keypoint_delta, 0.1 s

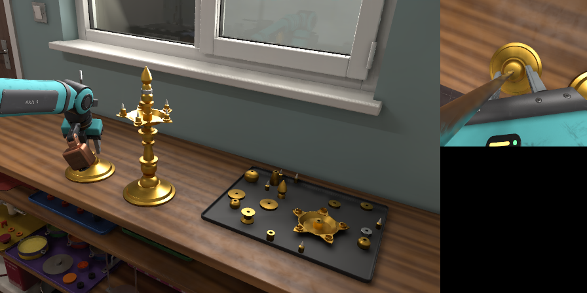R -396 535 1073, -3 91 40, 100 1 5, 50. Base. Camera 622, 2 42 91, 100 -6 0

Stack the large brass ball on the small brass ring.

R516485458499500499499500500 B500500500
